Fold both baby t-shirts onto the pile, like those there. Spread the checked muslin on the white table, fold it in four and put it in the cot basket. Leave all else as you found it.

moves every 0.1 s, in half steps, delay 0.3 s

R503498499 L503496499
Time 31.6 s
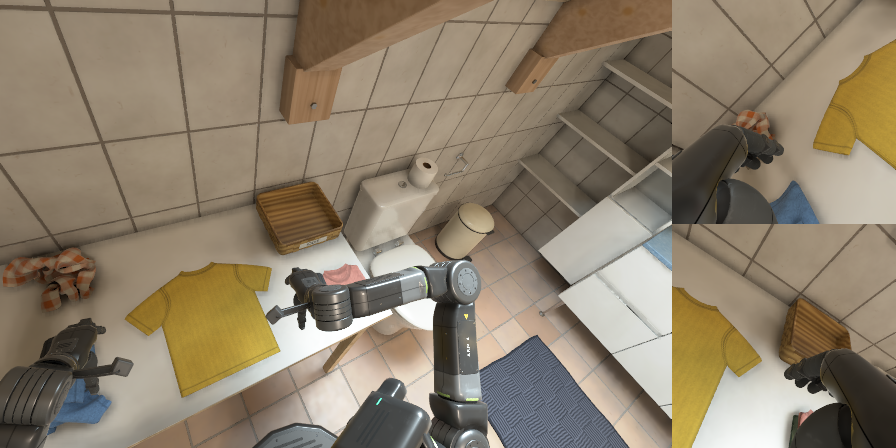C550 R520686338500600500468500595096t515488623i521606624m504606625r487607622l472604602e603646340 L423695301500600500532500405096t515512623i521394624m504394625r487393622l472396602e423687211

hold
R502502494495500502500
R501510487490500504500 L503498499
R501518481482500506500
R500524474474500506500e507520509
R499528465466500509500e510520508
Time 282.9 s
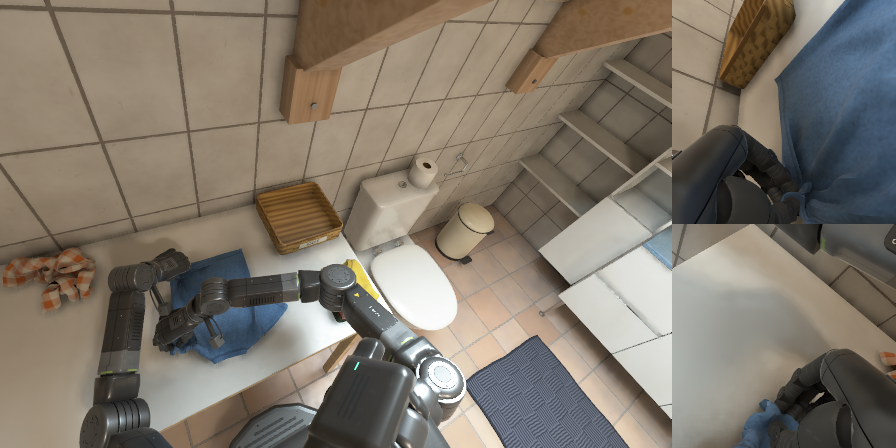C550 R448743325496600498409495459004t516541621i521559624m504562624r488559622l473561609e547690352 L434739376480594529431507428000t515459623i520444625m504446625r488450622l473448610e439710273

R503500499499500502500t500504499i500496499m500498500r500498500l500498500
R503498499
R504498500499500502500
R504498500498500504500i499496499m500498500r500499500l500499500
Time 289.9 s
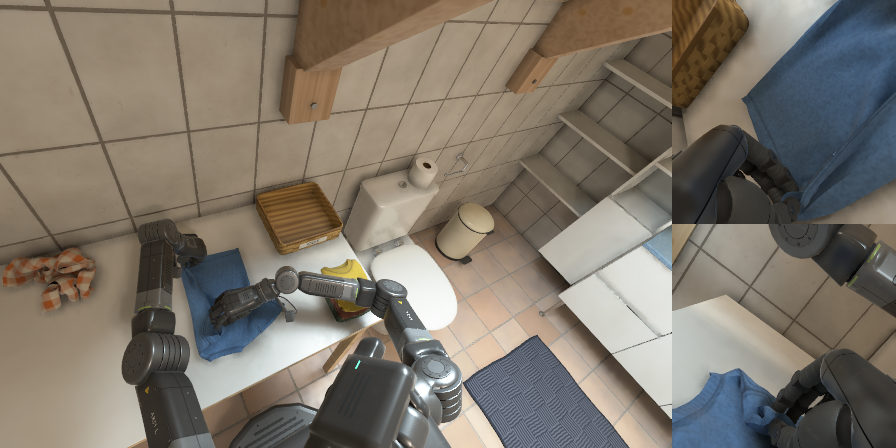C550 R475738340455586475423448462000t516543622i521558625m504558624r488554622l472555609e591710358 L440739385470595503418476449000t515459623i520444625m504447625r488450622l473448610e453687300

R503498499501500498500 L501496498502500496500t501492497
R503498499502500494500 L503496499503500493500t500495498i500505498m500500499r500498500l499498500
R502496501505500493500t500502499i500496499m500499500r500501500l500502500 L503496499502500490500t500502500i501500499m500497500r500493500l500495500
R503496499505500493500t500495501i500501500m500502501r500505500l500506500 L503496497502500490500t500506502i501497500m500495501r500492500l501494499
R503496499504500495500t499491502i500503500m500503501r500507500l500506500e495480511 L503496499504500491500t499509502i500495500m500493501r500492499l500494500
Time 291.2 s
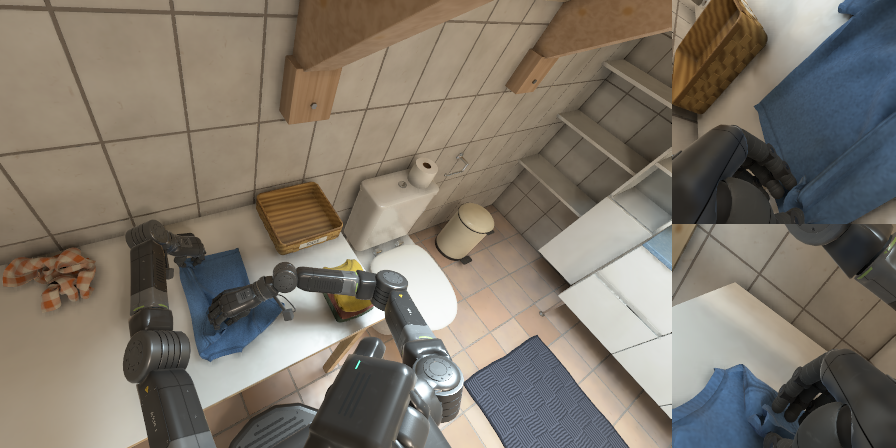C550 R476738340463591480419458460019t515530624i521564625m504563625r488564622l472566609e589703362 L441738386485599507416491447017t515469624i521437625m504437625r488437621l473435609e453685301

R503496499505500493500l500503500 L503496497503500493500t500502500i500498500m500498500r500498500l500498500
R503496499505500493500t500495500i500504500m500504500r500504500l500505500 L504496495504500491500t500506500i500495500m500495500r500495500l500495500
R503496499502500494500 L504496495504498491500m500496500
R503496499502500496500 Ll500497500
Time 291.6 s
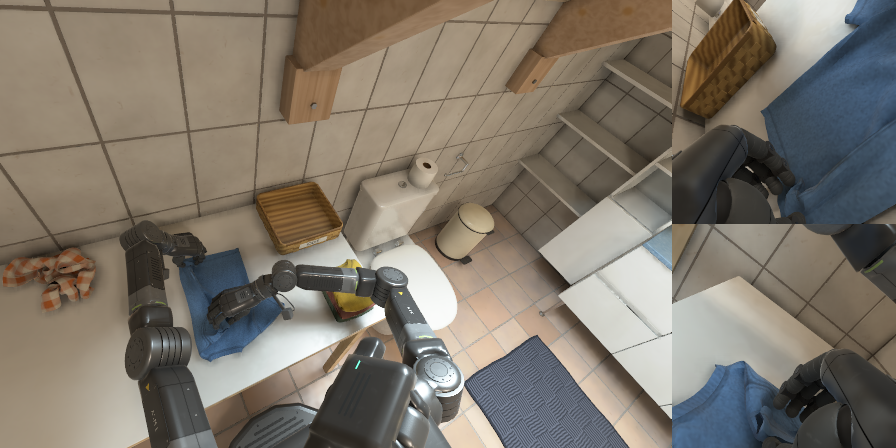C550 R476737341468593482417463459027t515526624i521568625m504568625r488569622l472570609e588701363 L441738386492599509415498447025t515473624i521433625m504433625r488432622l473430609e454682302

hold
hold
hold
hold
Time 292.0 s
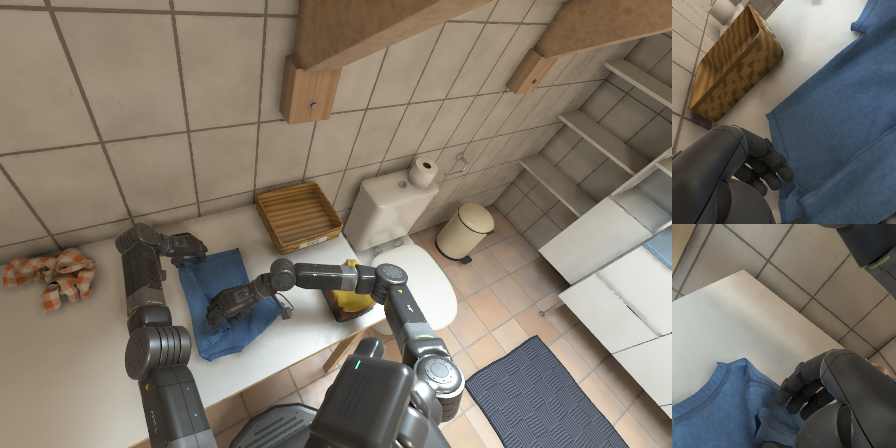C550 R477737341471594484415467458035t515521624i521572625m504572625r488573622l472575609e587699364 L442738386497599511416503446035t515478624i521428625m504428625r488428622l472426609e454682302

Le512476514
R500498496 L502496494 B501499500
R499498493 L500494494500500500500
R499500493 L498500488e485524489 B502498500
R498498490 L498498488e479530483 B503497500
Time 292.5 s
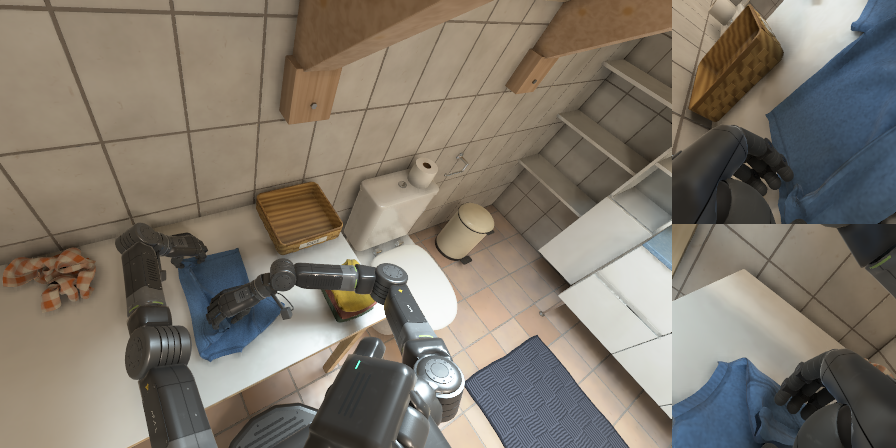C550 R477737341471595484415467458036t515521624i521572625m504572625r488573622l472575609e587698364 L442738386497599511416503446036t515479624i521428625m504427625r488427622l472425609e455681303

R496496488 L497498486e478530480 B504495500
R496496488 L498498484e479528483 B504495500
R497498486 L498496484e482524481 B505494500
R496498483 L497498481e482522481 B505494500
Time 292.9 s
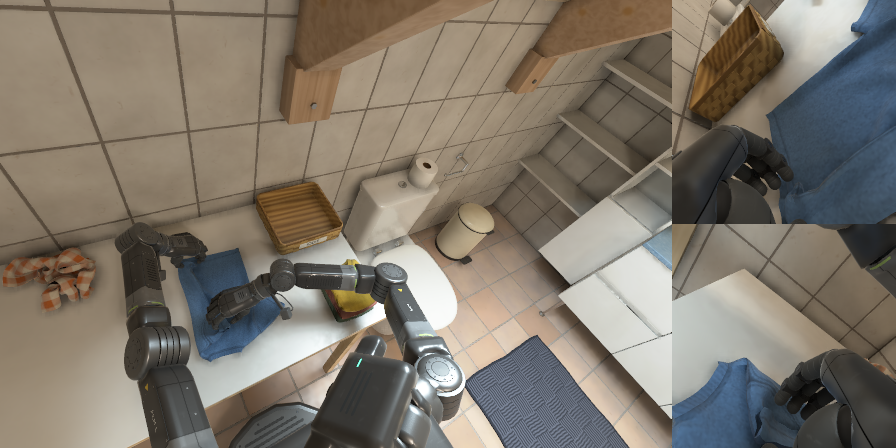C550 R477737341471595484415467458036t515521624i521572625m504572625r488573622l472575609e587698365 L442738386497599511416503446036t515479624i521428625m504427625r488427622l472425609e453683302

R495498481 L495498481 B506493500
R495498481 L496498479 B506493500
R494498478 L496496479 B507493500
R493498480 L496498479 B506493500
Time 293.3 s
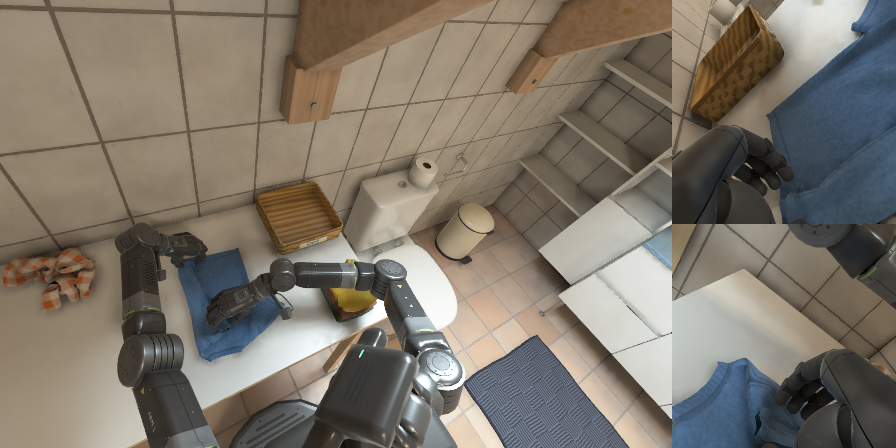C550 R477737341471594484415467458036t515521624i521572625m504572625r488573622l472575609e587698368 L442738386497599511416503446036t515479624i521428625m504427625r488427622l472425609e450689300

R493498480 L494498478 B507492500
R496498479 L494498478 B507492500
R496498479 L496496479 B507492500
R493498480 L495498481 B506492500
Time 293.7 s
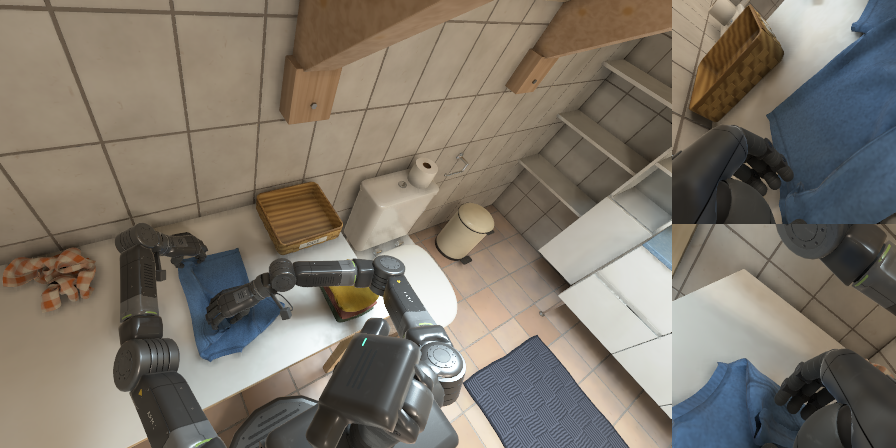C550 R476737341471595484415467458036t515521624i521572625m504572625r488573622l472575609e586699371 L442738386497599511416503446036t515479624i521428625m504427625r488427622l472425609e448694299

R494496478 L494496478 B507492500
R495498481 L496498479 B506493500
R496498483 L495498481 B506493500
R496498483 L496498483 B505494500
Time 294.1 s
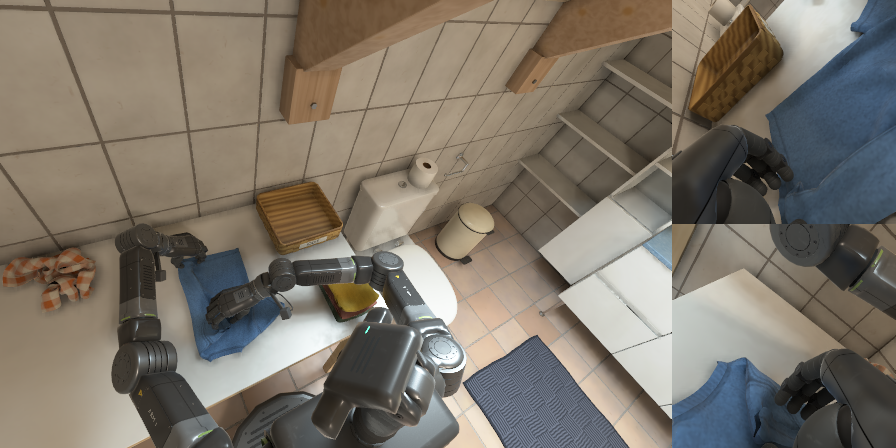C550 R476737341471594484415467458036t515521624i521572625m504572625r488573622l472575609e586699375 L442738386497599511416503446036t515479624i521428625m504427625r488427622l472425609e446697299

R496496483 L496496483 B505494500
R495498485 L497498486 B505495500
R497498486 L496498488 B504495500
R500500489 L499498491 B503496500
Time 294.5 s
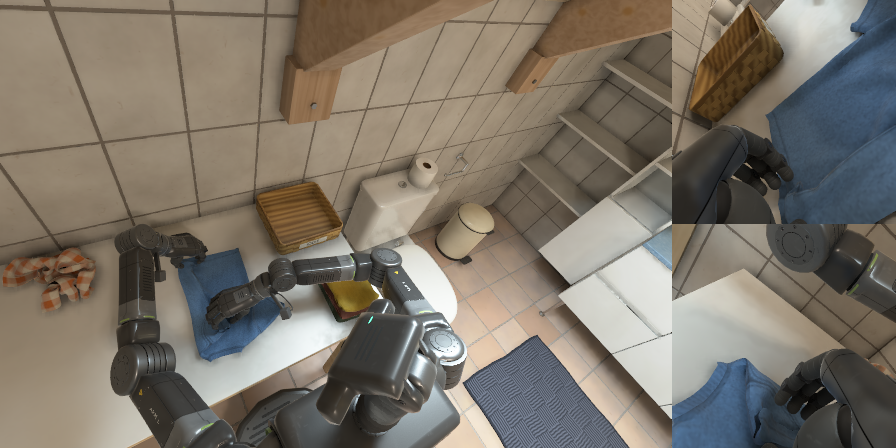C550 R477737341471595484415467458036t515521624i521572625m504572625r488573622l472575609e585699378 L442738386497599511416504446036t515479624i521428625m504427625r488427622l472425609e445699298

R499498491 L499498491 B503497500
L501496492 B502498500
R500498496 L500498496
hold
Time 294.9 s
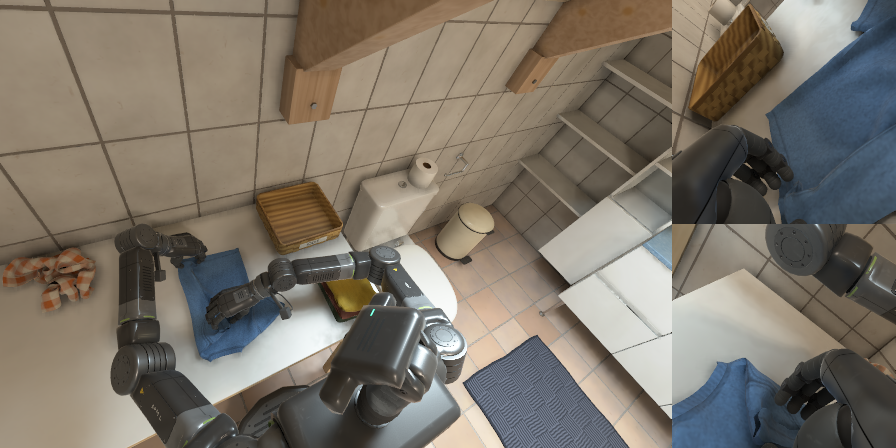C550 R477737341471595484415467458036t515521624i521572625m504572625r488573622l472575609e585700380 L442738386497599511416503446036t515479624i521428625m504427625r488427622l472425609e445700299

hold
hold
hold
R503498499501500498500
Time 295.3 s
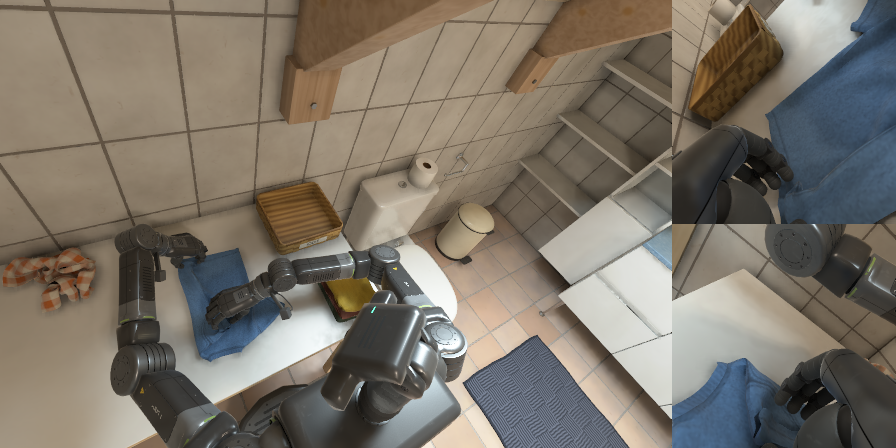C550 R476737341471595484415467458036t515521624i521572625m504572625r488573622l472575609e585700381 L442738386497599511416503446036t515479624i521428625m504427625r488427622l472425609e445701299

R501496498506500492500 L503492499
R499496497510500482500 L503488499
R499496497512500477500 L501484498501500498500
R499496497513500475500 L501484498
R500496500515500476500 L503484499501498498500
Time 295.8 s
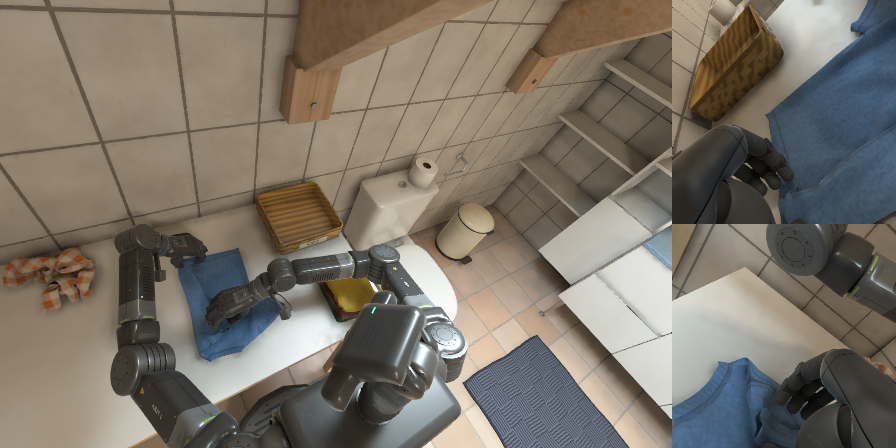C550 R477737341474595485415470458036t515521624i521572625m504572625r488573622l472575609e584699381 L442738386497599511416503446036t515479624i521428625m504427625r488427622l472425609e445701299

R500496500514500478500 L504484500
R503496499514500478500 L504484500
R503496499512500477500 L504482500501500498500
R503498499512500477500 L506484500
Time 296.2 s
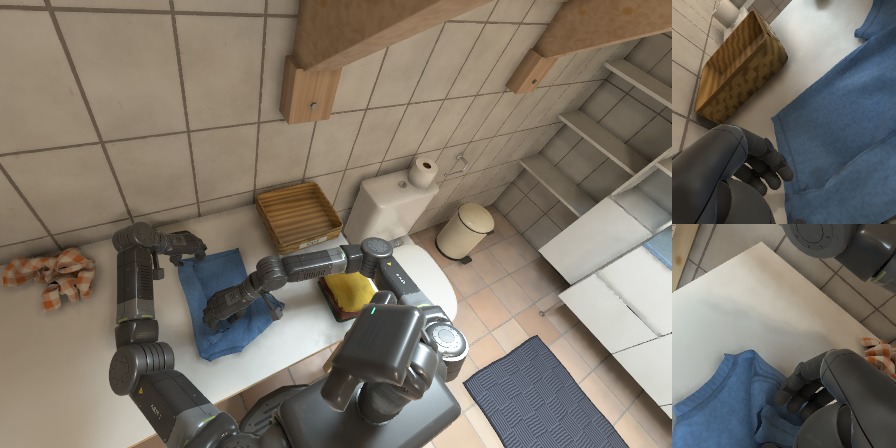C550 R477737341493600496411492455036t515521624i521572625m504572625r488573622l472575609e573690381 L442734386498599512416505446036t515479624i521428625m504427625r488427622l472425609e444700299

R503498499511500479500 L506486500501500498500
R506498500508498486500 L508488501501498498500
R511498505505498493500 L508488501
R515498506 L510492502500496500500
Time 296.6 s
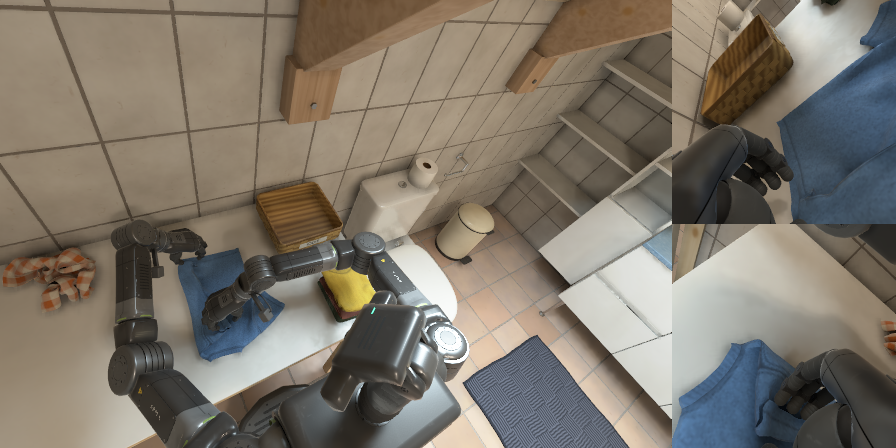C550 R477737341507600503411508456036t515521624i521572625m504572625r488573622l472575609e567686380 L442732386499599512416506446036t515479624i521428625m504427625r488427622l472425609e444699299

R517498507502500496500 L513492505
R518498508502500496500 L517494507498496499500
R520498509502498496500 L518492508498496499500
R522498509502498496500 L523492507497496501500
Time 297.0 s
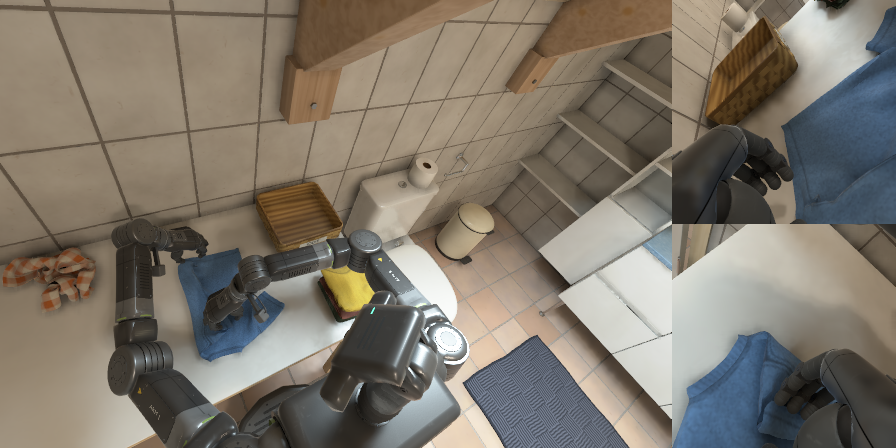C550 R479737342514599507412516455036t515521624i521572625m504572625r488573622l472575609e565683380 L443730387500599512417507444036t515479624i521428625m504427625r488427622l472425609e444699299

R520500509502498496500 L525492508499496502500
R518500508e508490506 L527494509500496500500
R518500510501498498500e510492506 L528496510498496499500
R518498510 L530494512498496499500
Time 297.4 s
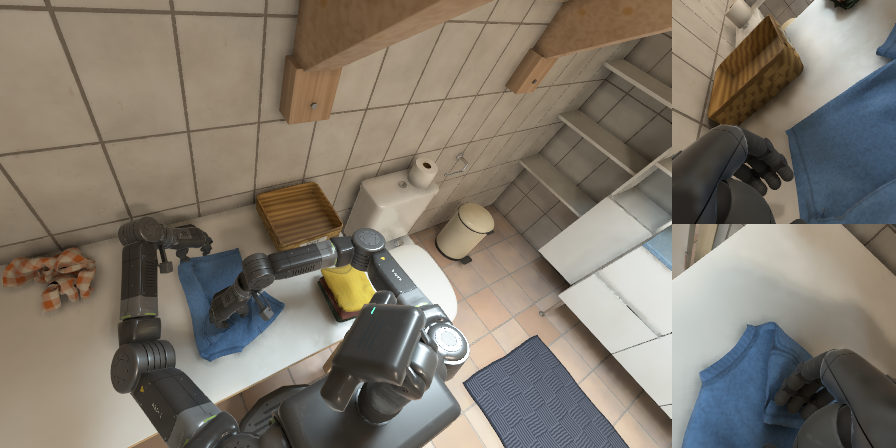C550 R483737344517598509413519455036t515521624i521572625m504572625r488573622l472575609e567683381 L447729388500599511419506442036t515479624i521428625m504427625r488427622l472425609e445699300

R518502508500498500500 L530494512498496499500
R518502508 L528494512500496500500
R518502508500498500500 L527496509500496500500
R518500508 L525498508498496499500
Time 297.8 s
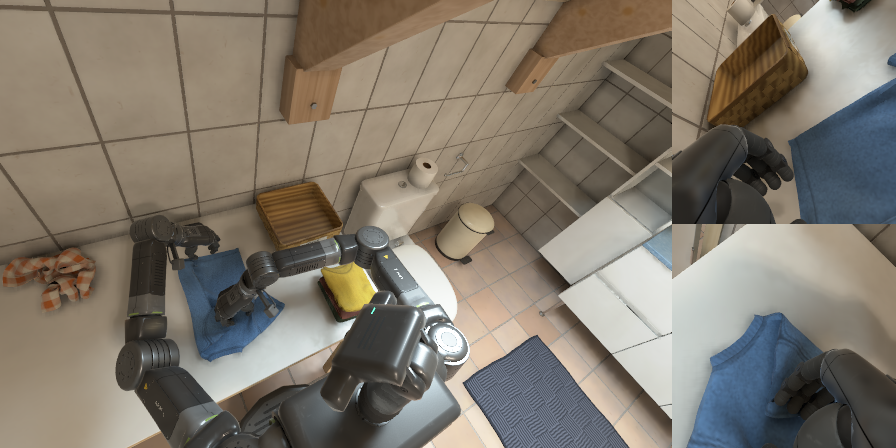C550 R486738346518598509414521454036t515521624i521572625m504572625r488573622l472575609e570682382 L452729391500600510420506440036t515479624i521428625m504427625r488427622l472425609e447700301

R518500510500498500500 L525498508497496501500m500501500
R518498510500496500500 L522498509
R520496510499496502500 L520498509500498500500t500499500i500499500r500501500l500501500
R521492511498496506500 L519498506498496499500i500501500
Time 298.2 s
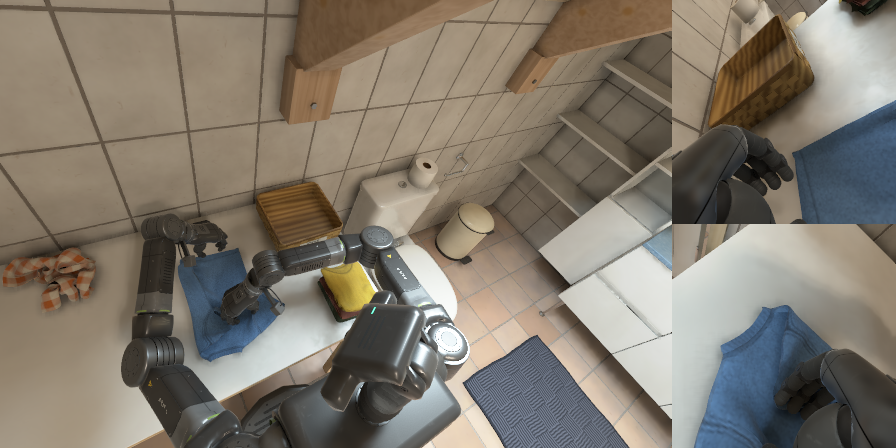C550 R489738348518598510414521453036t515521624i521572625m504572625r488573622l472575609e573682383 L457728393500600509422506437036t515479624i521428625m504427625r488427622l472425609e449701303

R523486512497494507500 L521500507i500499500
R523480512495492507500 L521500507t501495499i500502500m500501500
R523478512495492507500 L519500506500498500500t500499500
R523480512495494507500 L517502505t500496500
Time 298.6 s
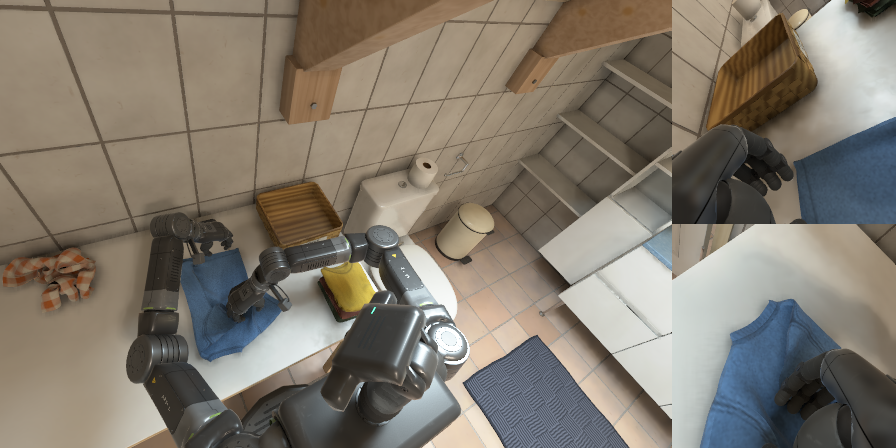C550 R494738351515598509415518450036t515521624i521572625m504572625r488573622l472575609e580683385 L461729395500600507424504435035t515478624i521428625m504428625r488428622l472426609e451701305

R523480512497494507500 L517502505498496499500t500501500r500501500l500501500
R523486512496492505500 L516502504t500501500
R522490509495492507500i500501500l500499500 L516502504
R521492511495492507500t501504500i500499500m500499500 L514502504500498500500
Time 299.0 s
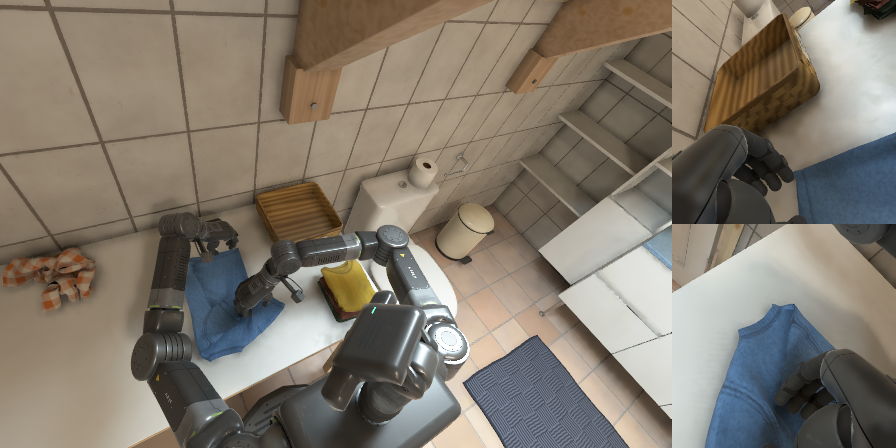C550 R497734353511599507417513445036t515521624i521572625m504572625r488573622l472575609e585682386 L465729396500600507425504434031t515476624i521430625m504429625r488428622l472426609e452702306

R521492511495492507500t500501500i500500501 L514502504i500499500
R520492510495490507500t501504500i500499500 L514502504498498499500t500496500i500501500m500501500
R520494509496490505500t500499500i500501500m500501500r500499500 L514504504498498499500t500499500r500501500l500501500
R520496509496490505500i500499500m500500501 L511502505t500497500
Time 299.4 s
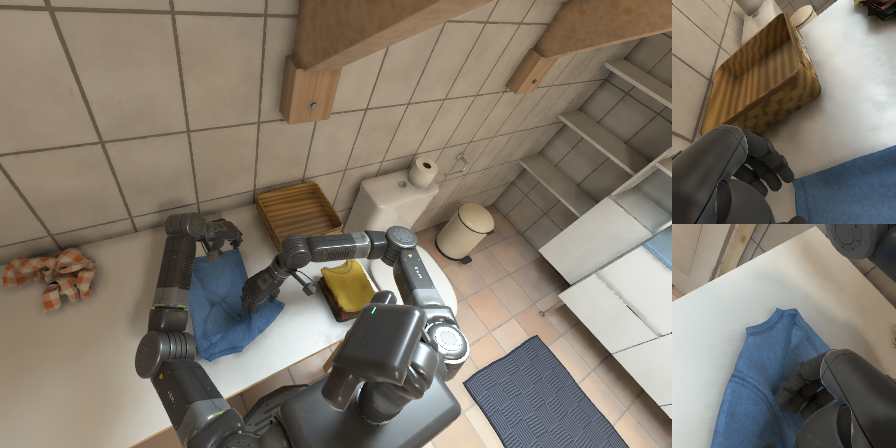C550 R502732355506600504420507441035t515522624i521572625m504572625r488573622l472574609e592683387 L468730398500600506426504433032t515476624i521430625m504429625r488429622l472427609e453702307

R520496510495492507500e526502500 L510502502500498500500t500502500
R520496510493492506500m500499500 L508502501
R518496508496492505500 L508502501
R511498505497494503500i500501500
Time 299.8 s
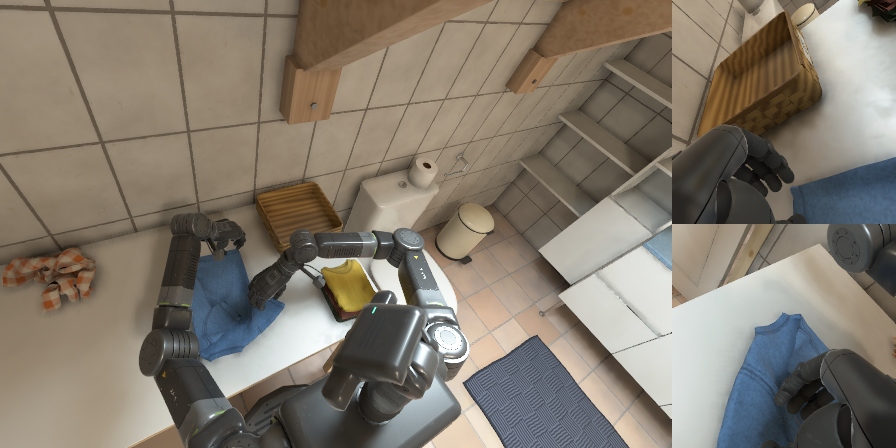C550 R506731358501600501424502435034t515523624i521572625m504572625r488572622l472574609e598685387 L470731399500600505427504432029t515474624i521430625m504430625r488430622l472428609e455702308

hold
R501498498
hold
R501500498 L501498498
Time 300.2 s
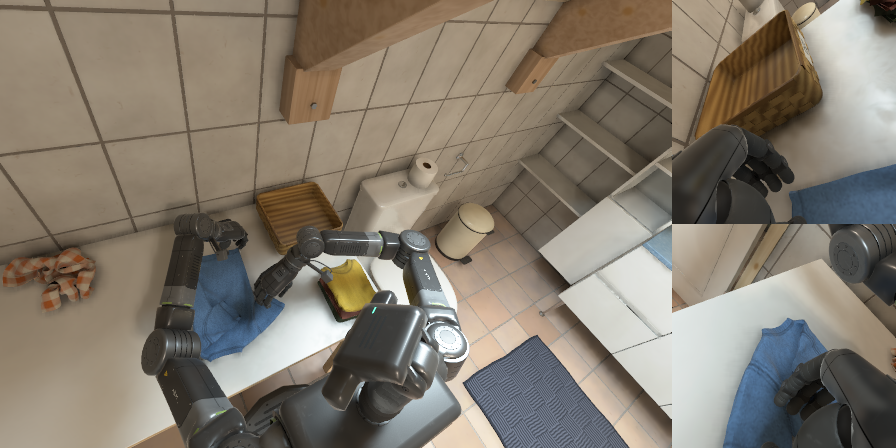C550 R509731360497600498428497431034t515522624i521571625m504571625r488572622l472574609e602685387 L472732399500600505427503431030t515476624i521431625m504430625r488430622l472428609e456703308

R501506498 L500504500498502499500
R499514497500498500500 L500510500498506499500
R499518497 L499516502498510499500
R499522497500498500500 L497518501499510497500
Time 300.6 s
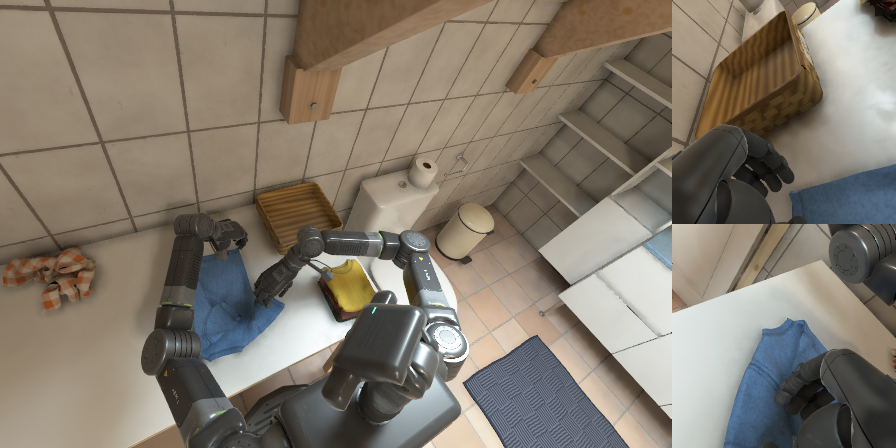C550 R509731360498600497428496431034t515522624i521572625m504571625r488572622l472574609e602686387 L472732400500600505427503432031t515476624i521431625m504430625r488430622l472428609e456702308

R501524498502498501500 L497520501499512497500
R501524498502496501500 L497520501498512499500
R501522498 L500520500498510499500
R501522498500498500500 L500518500498508499500
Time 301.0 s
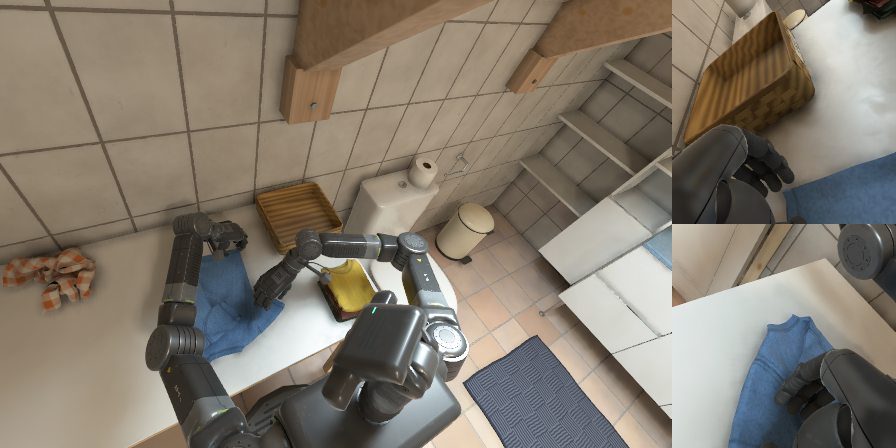C550 R509735359498600497429496430034t515522624i521572625m504571625r488572622l472574609e602688386 L471736400502600503423504436031t515476624i521431625m504430625r488430622l472428609e457702310

R501520498 L499518497
R499516497 L501514498
R499512497 L502512496
R501508498 L501510498
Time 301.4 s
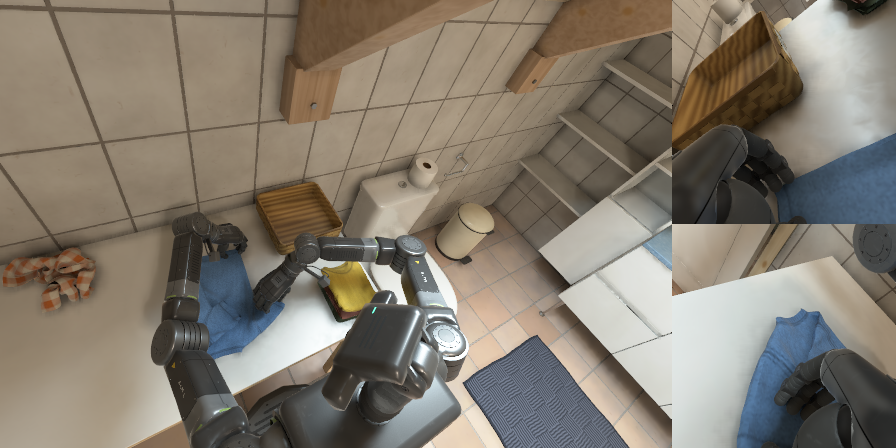C550 R509741360497600498430497429034t515522624i521572625m504571625r488572622l472574609e601690386 L471740401503600502419503442031t515476624i521431625m504430625r488430622l472428609e459700312

R500504500
Rt500500501
hold
hold
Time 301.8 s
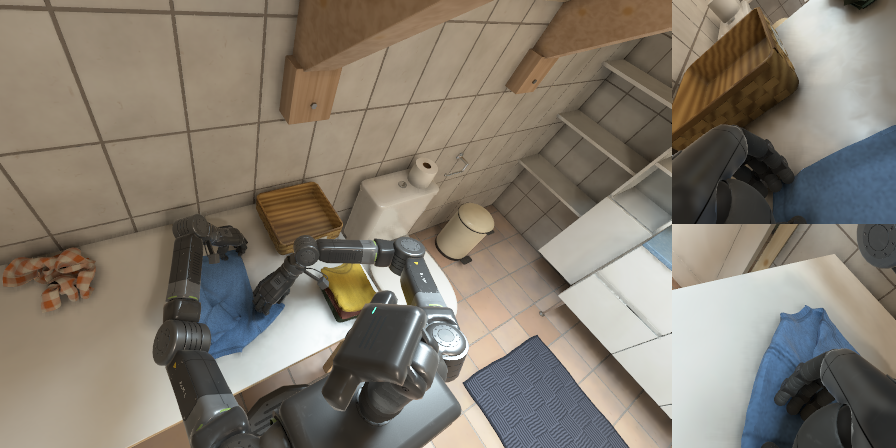C550 R509743359497600498430497429034t515522624i521572625m504571625r488572622l472574609e601692385 L471743400503600502419503442030t515476624i521431625m504430625r488430622l472428609e460701313

R501504498
hold
Rt500501500i500498500m500499500r500498500l500498500 Lt500498500i500502500m500502500r500501500l500502500
Rt500505499i500497500r500494500l500494500 Lt500496500i500501500m500501500r500505500l500505500
R499504497t500510498i500495499m500498499 L499502497t501491498i500504499m500502499l500505500
Rt501514497i500494499m500497499l501495500 L497502497t501487497i500506499m500503499r500505500l500504500
R498502495m500497499r500498500 Lm500503499l500503500
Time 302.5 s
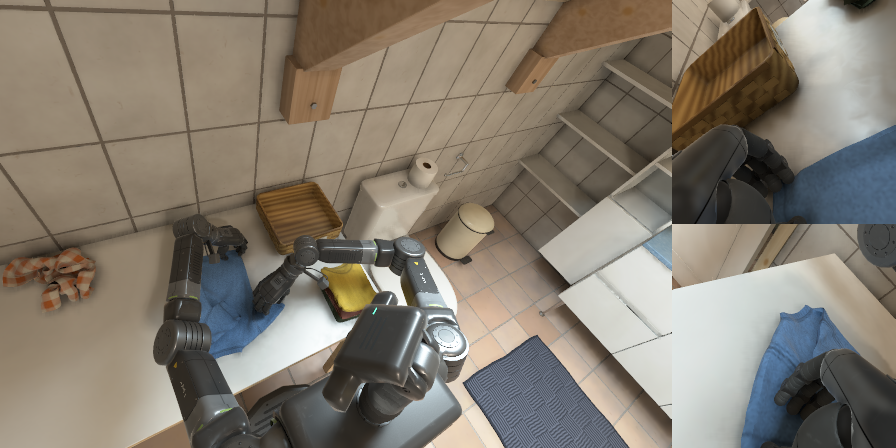C550 R508743359498600498430497429034t515523625i521572625m504571625r488572622l472574609e601692385 L471743401503600502419503442030t515476624i521431625m504431625r488430622l472428609e460701313

Rt501508498i500496499m500497500r500498500l500498500 L498500495m500503500r500502500
R498500495i500497499m500497500r500497500l500498500 Lt500496500i500503500m500503500r500502500l500502500
R500500496499500502500t500503500i500497499m500497500l500498500 L498498495501500498500r500502500l500502500
R499500497i500497500r500498500l500498500 L497500497t500497500i500503500m500502500r500502500l500502500
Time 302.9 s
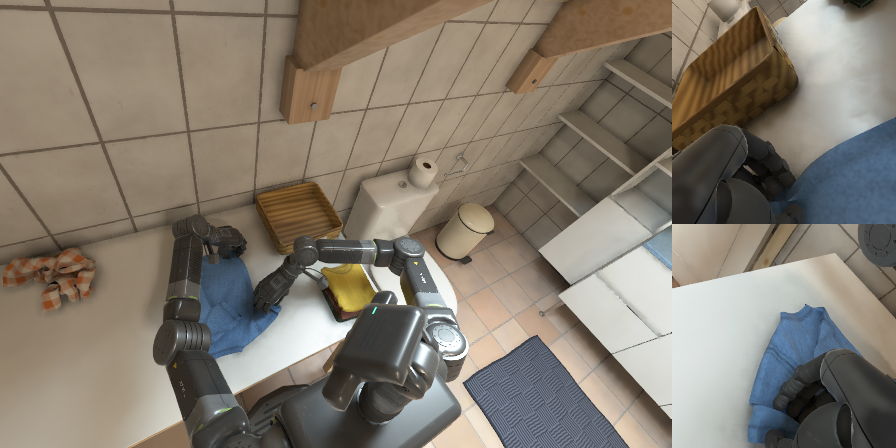C550 R508743359498600498430497429017t516535622i521565625m504568624r488566622l473567609e601692385 L471743400503600502419503442014t516465622i521437624m504434624r488436622l472434609e460701313

R499498497t500502500m500498500r500498500l500498500 Lt500497499i500503499m500503500r500503500l500503500
R497498497498500499500t500502500i500497500m500498500r500498500l500497500 L499498497t500497499i500504499m500503500r500503500l501503500
R497500497497500501500t500503499m500498500r500498500 L497500497503500499500t500497499
Ri500497499m500498500r500498500l500498500 Lr500502500l500502500
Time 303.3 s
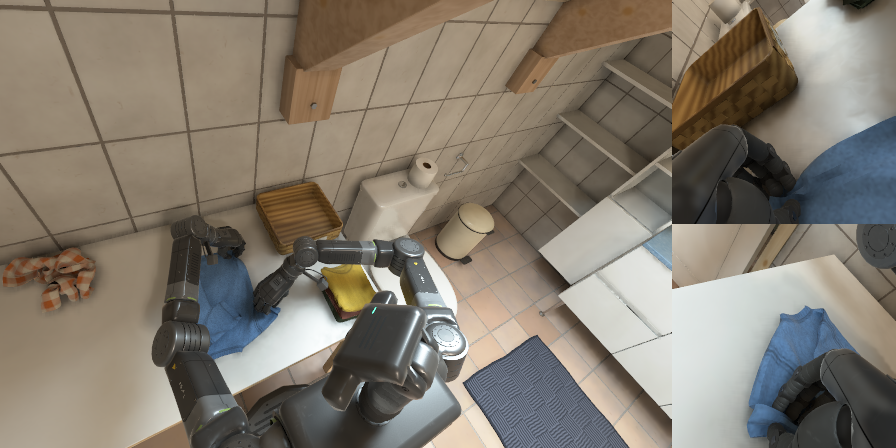C550 R508743359497600497430496429009t516539621i521562624m504564624r488563622l472565609e601692385 L470743400504600502419504442008t516461622i521439624m504437624r488438622l472436609e460701312

R500498496t500503499m500498500r500498500l500498500 L497498497i500502500m500501500
R500498496499500502500 L497498497501500498500t500498500
Rt500502500i500498500 Lt500497500m500502500r500501500l500501500
R499500497t500502500r500499500l500499500 L497500497501500498500i500503499
